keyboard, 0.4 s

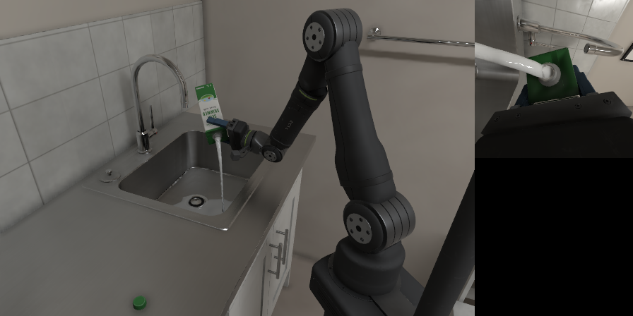R -79 485 1026, -89 -8 46, -12 -91 -41, 67. Camera 783, 0 50 86, 100 0 0

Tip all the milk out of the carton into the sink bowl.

> d1 r2 w7 i8 e1 l1 x10
